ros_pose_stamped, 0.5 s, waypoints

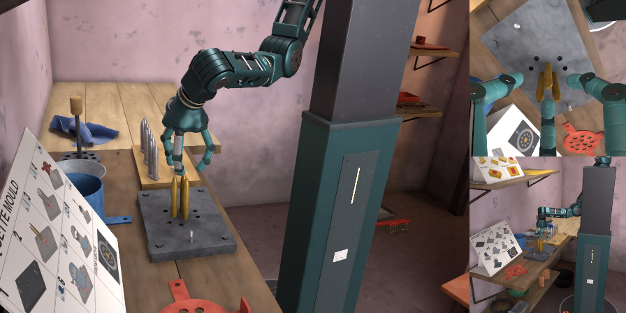R -55 415 142, 0 0 -100, -94 -35 0, 48, tips 0 -44 153, 31 18 153, -15 9 153. Base. Camera -863 740 539, 80 -45 -39, -46 -89 8
pose: {position: {x: -0.0553, y: 0.4149, z: 0.1417}, orientation: {x: -0.822, y: 0.570, z: 0.000, w: 0.001}}
gripper: {position: 0.0482}
thumb: {thumb_x: 0.0000, thumb_y: -0.0437, thumb_z: 0.1532}
index: {index_x: 0.0311, index_y: 0.0180, index_z: 0.1530}
middle: {middle_x: -0.0153, middle_y: 0.0088, middle_z: 0.1525}
base: {forward: 0.0000, left: 0.0000, turn_left: 0.000}

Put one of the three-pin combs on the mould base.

pose: {position: {x: -0.0427, y: 0.4144, z: 0.1476}, orientation: {x: -0.809, y: 0.588, z: 0.000, w: 0.001}}
gripper: {position: 0.0618}
thumb: {thumb_x: 0.0000, thumb_y: -0.0517, thumb_z: 0.1523}
index: {index_x: 0.0427, index_y: 0.0242, index_z: 0.1534}
middle: {middle_x: -0.0152, middle_y: 0.0088, middle_z: 0.1526}
